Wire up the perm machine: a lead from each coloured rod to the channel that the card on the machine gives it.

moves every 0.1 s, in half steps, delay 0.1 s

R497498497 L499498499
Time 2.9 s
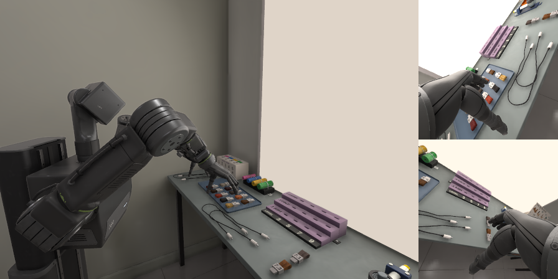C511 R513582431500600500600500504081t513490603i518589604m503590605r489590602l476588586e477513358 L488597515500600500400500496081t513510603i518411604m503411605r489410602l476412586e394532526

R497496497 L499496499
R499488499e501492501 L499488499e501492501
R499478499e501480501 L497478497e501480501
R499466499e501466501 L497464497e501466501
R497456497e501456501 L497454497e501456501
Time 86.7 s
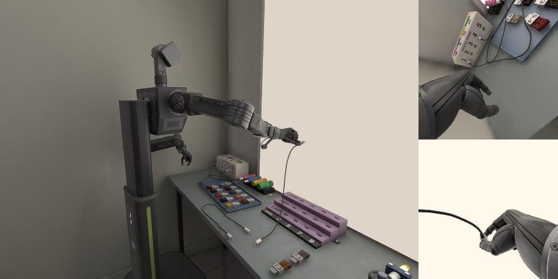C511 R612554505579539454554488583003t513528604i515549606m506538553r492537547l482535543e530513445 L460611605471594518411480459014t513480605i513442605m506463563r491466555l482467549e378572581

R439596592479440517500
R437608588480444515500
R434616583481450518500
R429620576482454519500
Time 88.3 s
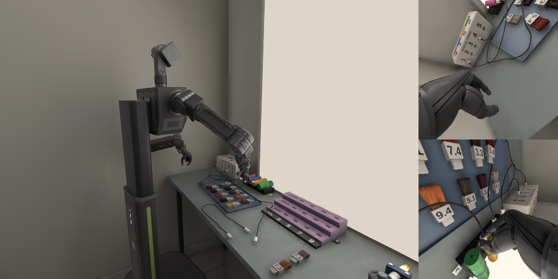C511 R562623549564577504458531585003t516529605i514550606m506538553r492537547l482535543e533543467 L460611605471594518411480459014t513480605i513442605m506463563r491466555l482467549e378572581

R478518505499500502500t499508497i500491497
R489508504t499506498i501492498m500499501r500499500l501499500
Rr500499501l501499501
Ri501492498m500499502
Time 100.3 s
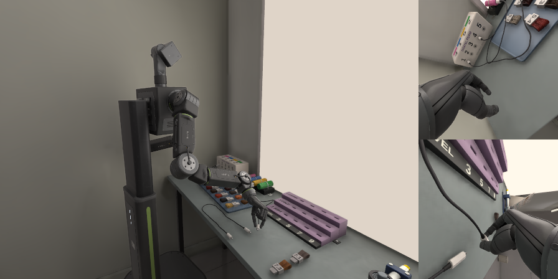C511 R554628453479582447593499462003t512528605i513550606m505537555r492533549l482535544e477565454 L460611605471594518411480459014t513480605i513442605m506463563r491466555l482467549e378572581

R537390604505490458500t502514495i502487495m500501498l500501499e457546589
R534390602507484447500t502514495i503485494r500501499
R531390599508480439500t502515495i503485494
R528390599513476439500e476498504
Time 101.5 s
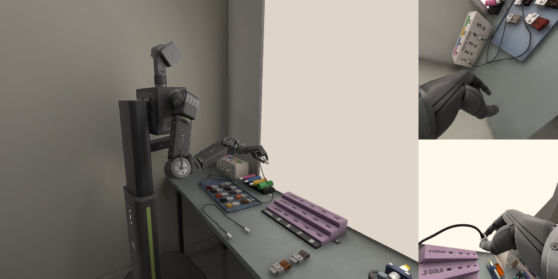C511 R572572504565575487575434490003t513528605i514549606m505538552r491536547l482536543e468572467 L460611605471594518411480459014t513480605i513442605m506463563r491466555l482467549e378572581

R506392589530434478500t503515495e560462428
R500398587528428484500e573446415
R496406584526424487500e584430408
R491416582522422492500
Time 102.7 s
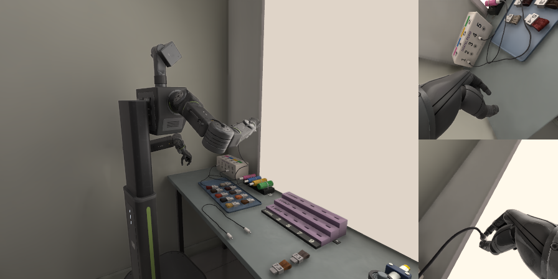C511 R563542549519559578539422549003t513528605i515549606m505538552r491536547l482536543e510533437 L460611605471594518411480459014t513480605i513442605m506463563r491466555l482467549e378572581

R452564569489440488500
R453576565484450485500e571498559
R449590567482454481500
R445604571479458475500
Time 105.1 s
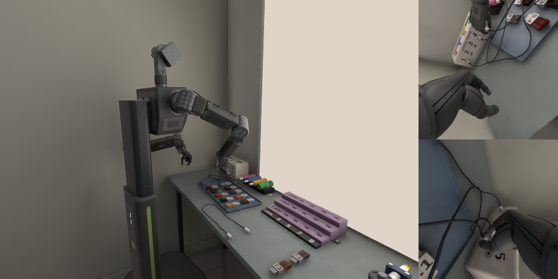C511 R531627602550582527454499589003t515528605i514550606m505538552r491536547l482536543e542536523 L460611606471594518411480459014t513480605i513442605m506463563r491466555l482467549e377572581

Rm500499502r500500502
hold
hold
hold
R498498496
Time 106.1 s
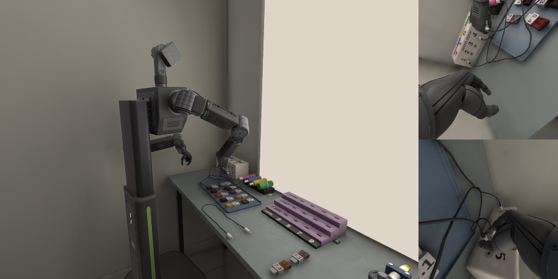C511 R531627601550582527454499589003t514528605i513550606m505537554r491536549l481535544e542536523 L460611606471594518411480459014t513480605i513442605m506463563r491466555l482467549e377572581

R526506513
R524504509500494500500
R518502507
R513500506
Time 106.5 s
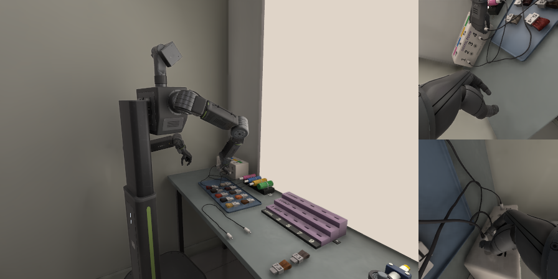C511 R535628603549583528451499587003t513528605i513550606m505537555r491536549l482535545e542536523 L460611606471594518411480459014t513480605i513442605m506463563r491466555l482467549e377572581

R513498506500496500500
R512498504501494498500
R506498502506494489500
R503500500511498480500t501509497
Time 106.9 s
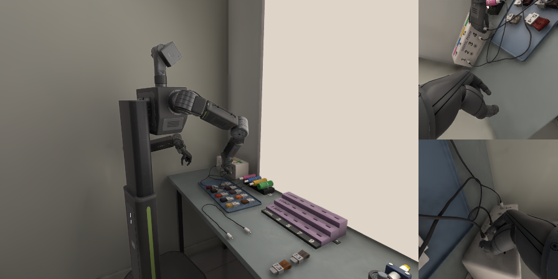C511 R537628604548582530448499586003t514528605i513550606m505537555r491536549l482535545e542537523 L460611606471594518411480459014t513480605i513442605m506463563r491466555l482467549e377572581

R500502500514500473500t500511496i501490497
R500502500515502468500t500512496i502489496m500501499r500500499l500500499e486528492
R498502499515502468500t499510497i501490497m500501498
R498502499517502470500t499511496i502488496r500500498
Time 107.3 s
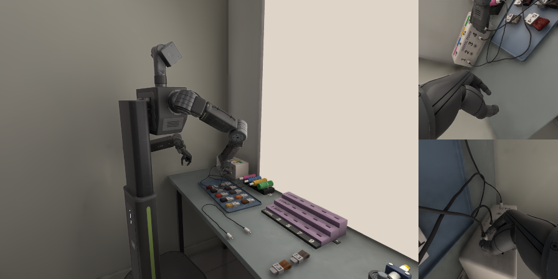C511 R537628605560572536448501586002t514529604i513550606m505537555r491536549l482535544e540541521 L460611605471594518411480459014t513480605i513442605m506463563r491466555l482467549e378572581

R503502500512502479500t499512496i502487496l500500499
R507500501t499513495i502485495m500500499
Rt499514495i503484494
hold
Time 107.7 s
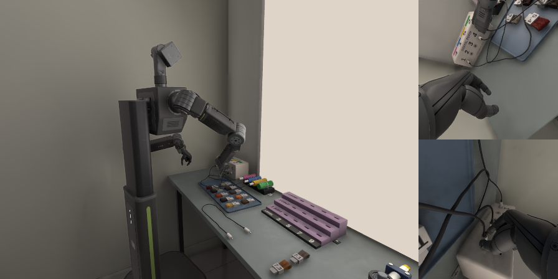C511 R537628605568562539449501586002t514530604i513550606m505538553r491536547l481535543e538545520 L460611606471594518411480459014t513480605i513442605m506463563r491466555l482467549e378572581

Rl500501500
hold
hold
R509500502500498500500t500520492i503478491l501500500
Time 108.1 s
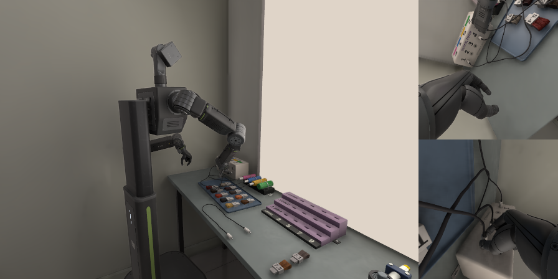C511 R537628605568562539449501586002t514530604i514550606m505538553r491536547l481535543e538545520 L460611606471594518411480459014t513480605i513442605m506463563r491466555l482467549e378572581

R515500504t500524489i504474488
R519500505500498500500
R521498506500498500500
R519498505
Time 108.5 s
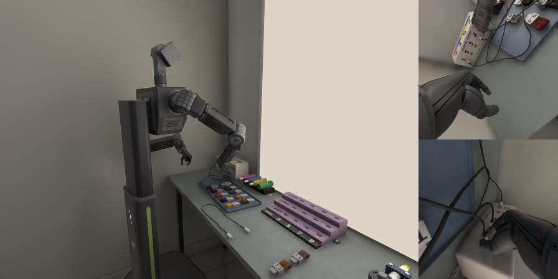C511 R539628605567563540448501585001t515530604i513550606m505538553r491536547l482535543e538545520 L460611606471594518411480459014t513480605i513442605m506463563r491466555l482467549e378572581

hold
hold
hold
R509500502501502498500t499521491i505475488
R503500500t498519492i504477490e501496506
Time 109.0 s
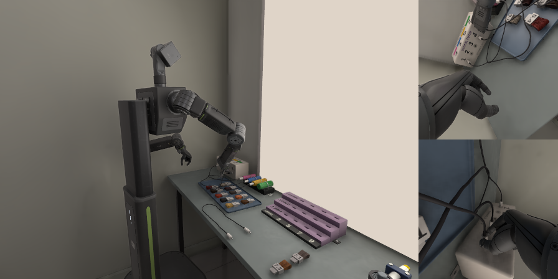C511 R539628605566563541447501585001t515531604i513550606m505538553r491536547l482535543e538544520 L459611605471594518411481459014t513480605i513442605m506463563r491466555l482467549e378572581

R497500497501504498500t498517493i504478491
R493500497t497516494i503480492
R493498497t498515494i503481492
Rt498514495i501481493
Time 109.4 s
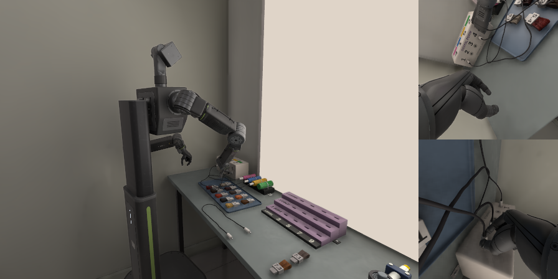C511 R539628605568562540449501586002t513530604i518550607m505538553r491536547l482535543e538544520 L460612606471594518411480459014t513480605i513442605m506463563r491466555l482467549e378572581

Rt500514495i496483493
hold
R496498499t503512496i500485494
Rt503513496i499484494
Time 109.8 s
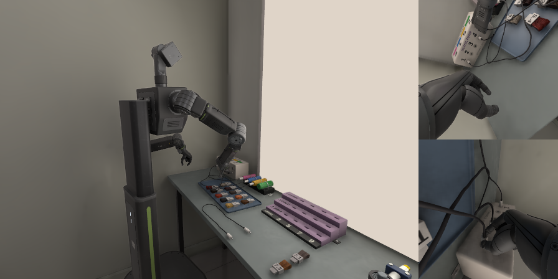C511 R538628605568562540449501586002t511530604i517550607m505538553r491536547l482535543e538544520 L460611606471594518411480459014t513480605i513442605m506463563r491466555l482467549e378572581

Rt501507498i499491497
R500498500t500501500i501500500
Rt500500499i502501500
Rt500499500i501502500
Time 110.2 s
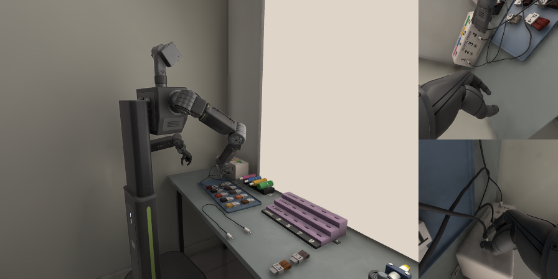C511 R538628605567562540449501586004t511528604i515551607m505538553r491536547l482535543e538544520 L460611606471594518411480459014t513480605i513442605m506463563r491466555l482467549e377572581

R498498499t500498500i501502500
R496496499t500498500i501502500
R499484492t500495500i501505500m500500501r500499501l500499501
R511468483t501496500i499503499m500499505r500499504l500500502
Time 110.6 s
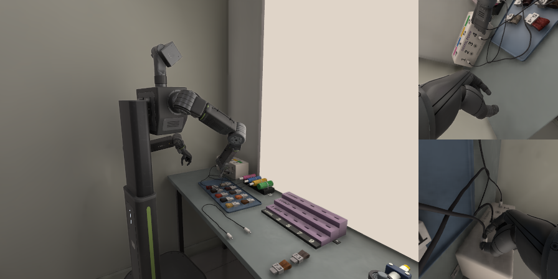C511 R538628605567562540448501586007t511526604i516554607m505538553r491536547l482535543e538544520 L460611606471594518411480459014t513480605i513442605m506463563r491466555l482467549e377572581

R524448460499508502500t501498500i497502499m500498506r500499503l500499503
R539432432497522503500i497500499m500499506r500499506e546442442
R546426401498534506500i498499499m500500505l501498504e547436422
R546432378497544507500i499499500e540442409
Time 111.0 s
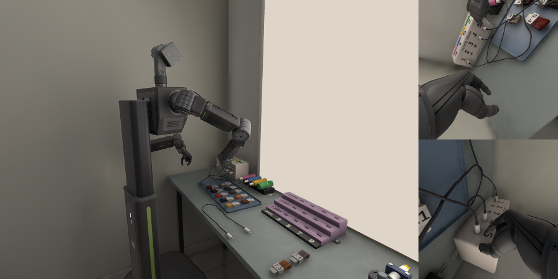C511 R542619597569563535455501589010t512524604i514556606m505536559r491534552l482534546e543538515 L460612606471594518411480459014t513480605i513442605m506463563r491466555l482467549e377572581

R540444363497550507500r500500502l501499503e527454399
R534456355498554509500m500500501e514466396
R529466352498556509500
R525476351500558510500l500500501
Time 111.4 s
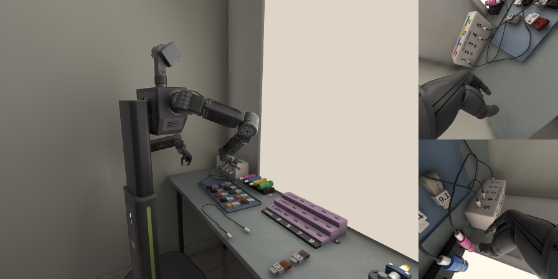C511 R549610574573567514481500598010t512524604i513556606m505537562r491534555l482533549e549530498 L460611605471594518411480459014t513480605i513442605m506463563r491466555l482467549e377573581

R520484350500558510500e480496384
R517490347500556510500
R514496345500556510500
R511500345501554508500
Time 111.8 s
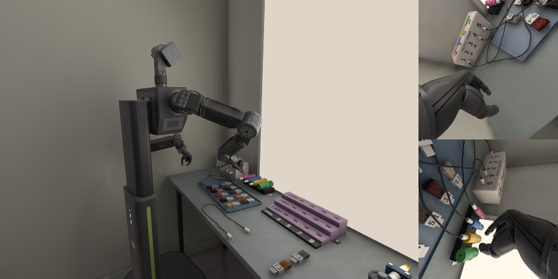C511 R553607548569572490514500599010t512524604i513555606m505536562r491534555l482533550e547527479 L460611605471594518411480459014t513480605i513442605m506463563r491466555l482467549e378572581

R507506344501554508500
R503510346502552507500
R499516345504552508500
R493520346505550507500
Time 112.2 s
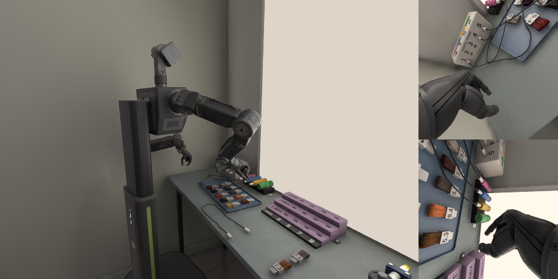C511 R554608521559576471543500590010t512524604i513555606m505536562r491534555l482533550e541524462 L460611605471594518411480459014t513480605i513442605m506463563r491466555l482467549e378572581

R489526345505548507500
R483530348503546505500
R479536350503542505500
R475542352503540505500
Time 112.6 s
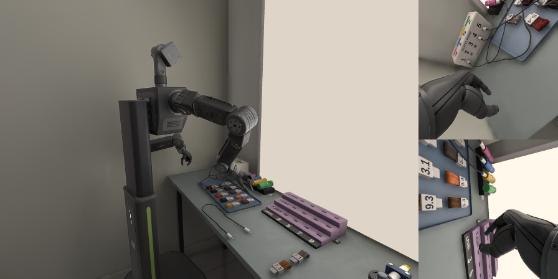C511 R552613494546579459567500575010t512524604i513555606m505536562r491534555l482533550e534520451 L460611605471594518411480459014t513480605i513442605m506463563r491466555l482467549e378572581

R469548357505536504500
R464552366503532503500
R460550383503524503500
R463546406502516501500
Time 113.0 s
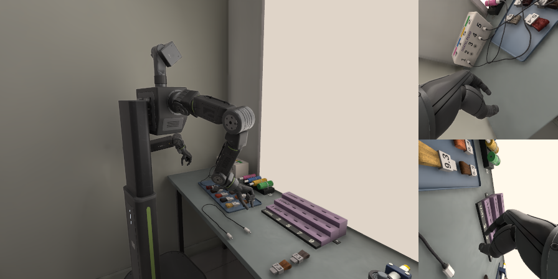C511 R547622470535581453580500559010t512524604i513555606m505536562r491534555l482533550e530518446 L460611605471594518411480459014t513480605i513442605m506463563r491466555l482467549e378572581

R467536430
R475526454499504502500e490518497
R484514475
R492506488
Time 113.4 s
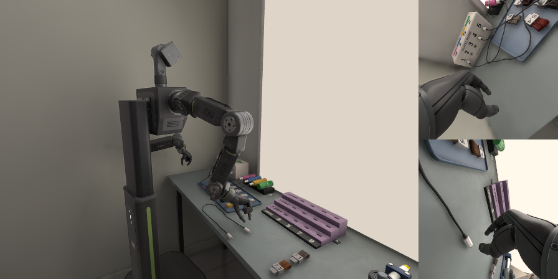C511 R542628458532582452583500555010t512524604i513555606m505536562r491534555l482533550e529522446 L460611605471594518411480459014t513480605i513442605m506463563r491466555l482467549e378572581

hold
hold
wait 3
R497498503
R499498504
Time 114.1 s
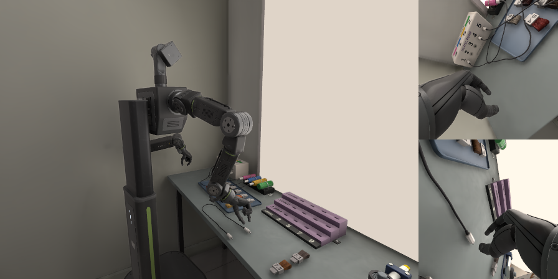C511 R541629457531582452584501555010t512524604i513555606m505536562r491534555l482533550e528522445 L460611605471594518411480459014t513480605i513442605m506463563r491466555l482467549e378572581

hold
hold
hold
R499514502501502498500
R499530502
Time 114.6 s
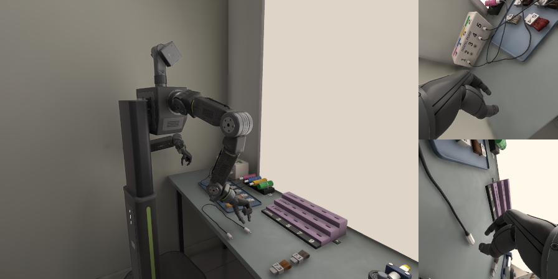C511 R541629457531582452584501555010t512524604i513555606m505536562r491534555l482533550e528522445 L460611605471594518411480459014t513480605i513442605m506463563r491466555l482467549e378572581

R499546502
R500548503t501502501i500496500
R499540502t500504501i500494500
R499528502t500504500i500494500
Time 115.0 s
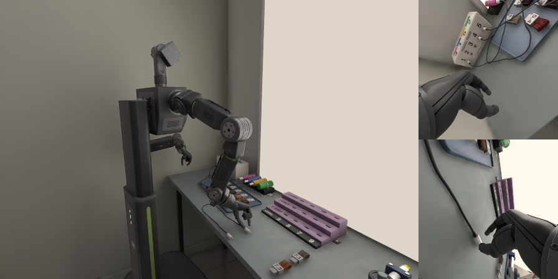C511 R542635457531582452584500554009t512524604i513555606m505536562r491534555l482533550e528528448 L460611605471594518411480459014t513480605i513442605m506463563r491466555l482467549e378572581

Rt500506500i501493500
Rt501502500
Rt502506498i501494498
Rt503511497i502490496m500500498r500500498l500500498
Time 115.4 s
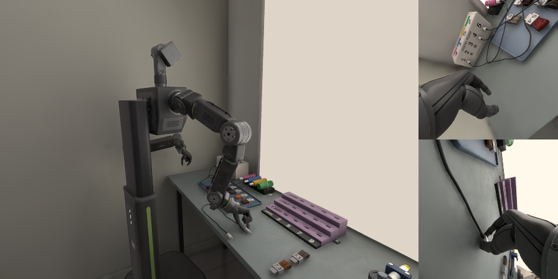C511 R542638458531582452584499554004t511527605i513550607m505536562r491534555l482533550e528531450 L460611605471594518411480459014t513480605i513442605m506463563r491466555l482467549e378572581

Rt503514495i502487494m500500497l501500498
Rr500500497
Rm500500497l501500498
Ri502488496m500500497r500500498
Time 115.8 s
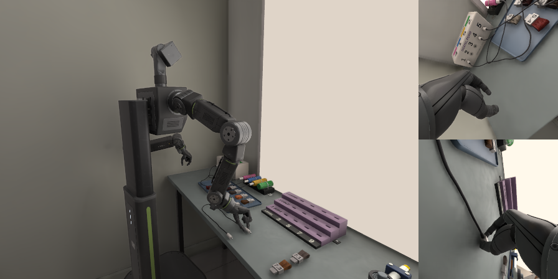C511 R542639458531582452584500554003t512528604i513549605m506537559r492534553l483533548e528532450 L460611605471594518411480459014t513480605i513442605m506463563r491466555l482467549e378572581

Rr500500498l500500498
hold
R504496498t503514496i502487495m500500497r500500498l500500498
R513486493r500500498
R535466482i502486495r500500498l500501498
R561440469t502514495m500501498r500501498
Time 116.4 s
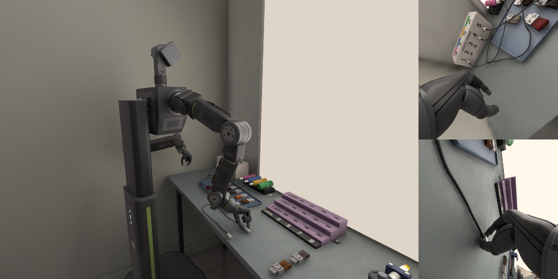C511 R542638457531582452584500554003t512528605i513549606m506537555r492534550l482533545e528531450 L460611605471594518411480459014t513480605i513442605m506463563r491466555l482467549e378572581

R583416461500498497500
R594400460498496493500
R599390466495490483500
R600384475493486474500
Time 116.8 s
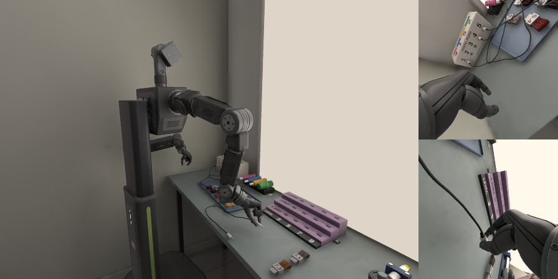C511 R555626451532581452584499555003t513528604i513549606m506538553r492534548l482534544e527517443 L460611605471594518411480459014t513480605i513442605m506463563r491466555l482467549e378572581

R595380494492476468500
R586378518491466467500
R571386549490454471500e466442475
R551400580488444480500
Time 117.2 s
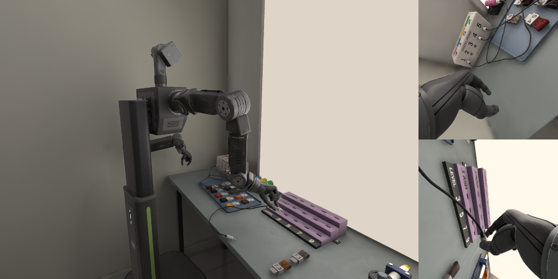C511 R572606449550573453575489565003t513528604i513549606m506538553r492534548l482534544e523503438 L460611605471594518411480459014t513480605i513442605m506463563r491466555l482467549e378572581

R527424607486438486500
R507446626485434493500
R488472639484432497500
R476494645483434502500
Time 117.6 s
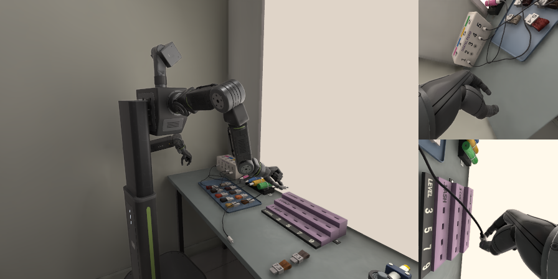C511 R579591465570564468549489587003t513528604i513549606m506538553r492534548l482534544e519496435 L460611605471594518411480459014t513480605i513442605m506463563r491466555l482467549e378573581

R466512647482436503500
R461528648481440505500
R458540646479442507500
R457552643477446510500
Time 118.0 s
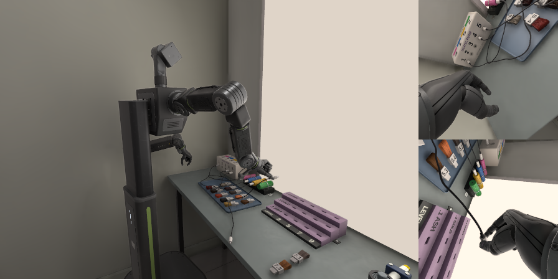C511 R575592490577563489514500599003t513528604i513549606m506538553r492534548l482534544e522499437 L460611605471594518411480459014t513480605i513442605m506463563r491466555l482467549e378573581

R459558634478450511500
R461564625477454512500
R464570615476458514500e548572559
R468574607475462516500
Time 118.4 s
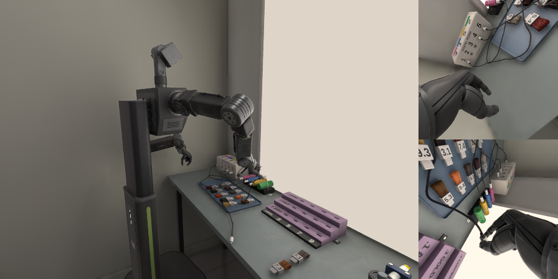C511 R569602513575567503484514598003t513528604i513549606m506538553r492534548l482534544e529511443 L460611605471594518411480459014t513480605i513442605m506463563r491466555l482467549e378573581

R474576600473466517500
R478580588473472517500
R484576572476478514500
R488568557481486511500
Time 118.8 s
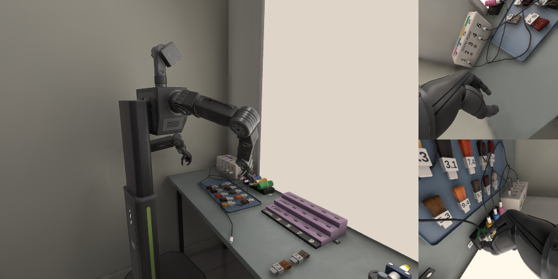C511 R564615531567574507463525589003t513528604i513549606m506538553r492534548l482534544e538522457 L460611605471594518411480459014t513480605i513442605m506463563r491466555l482467549e378573581

R490554541489494507500
R492538527
R493522515
hold
